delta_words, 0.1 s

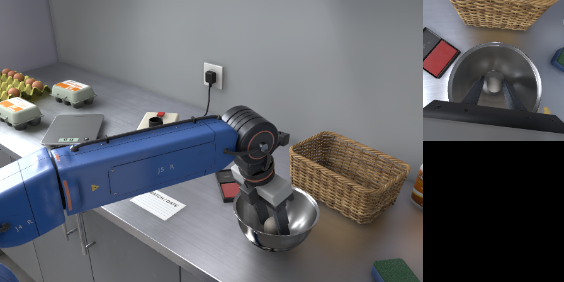R 146 593 696, 28 94 19, 59 -1 -81, 53. Camera 1541, 0 48 88, 100 -1 0

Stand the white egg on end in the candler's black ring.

R down 3 open 1
